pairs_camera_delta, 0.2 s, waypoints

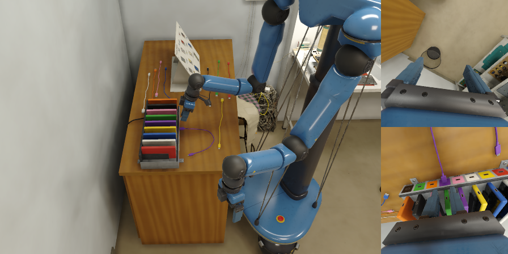R -33 -53 1603, -26 71 66, 0 68 -73, 27. L 139 288 1136, 1 73 68, 42 61 -67, 94. Base. Camera 1915, -1 -73 -68

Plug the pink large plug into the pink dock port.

R: position x=-7 y=-30 z=-29 rotation rx=+0.0 ry=-2.2 rz=+1.6 | L: position x=+0 y=+0 z=+0 | base forward=+0 left=+0 turn_left=+0.0
